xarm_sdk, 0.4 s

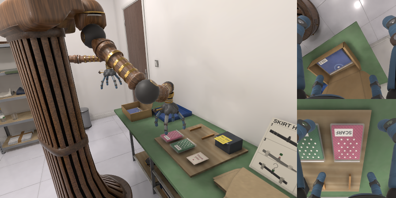R 439 -459 126, 0 0 -100, 94 33 0, 178, tips 0 -99 179, 99 0 179, 0 99 179, -99 0 179. L 606 376 298, 0 0 -100, 22 97 0, 195, tips 0 110 179, 110 0 179, 0 -110 179, -110 0 179. Base. Camera -478 -1098 710, 71 63 -32, 64 -76 -8
right.set_servo_cartesian([438.5, -459.4, 126.2, 179.9, 0.1, 109.5])
right.set_gripper_position(773)
right.move_thumb(0.0, -98.6, 178.6)
right.move_index(98.8, 0.0, 179.0)
right.move_middle(0.1, 98.8, 178.7)
right.move_ring(-99.0, 0.0, 178.8)
left.set_servo_cartesian([605.8, 376.1, 297.8, 179.9, -0.1, 167.0])
left.set_gripper_position(850)
left.move_thumb(0.0, 109.8, 178.8)
left.move_index(109.7, 0.0, 178.8)
left.move_middle(0.0, -109.8, 178.8)
left.move_ring(-109.8, 0.0, 178.8)
base.move(0.0, 0.0, 0.0)

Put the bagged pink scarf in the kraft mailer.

right.set_servo_cartesian([444.6, -460.7, 80.6, 179.9, 0.1, 109.5])
right.set_gripper_position(774)
right.move_thumb(0.0, -98.3, 179.0)
right.move_index(97.9, 0.0, 179.4)
right.move_middle(0.1, 99.1, 178.3)
right.move_ring(-98.6, 0.0, 178.6)
left.set_servo_cartesian([605.8, 376.2, 297.8, 179.9, -0.1, 167.0])
base.move(-0.1, 0.2, 0.0)
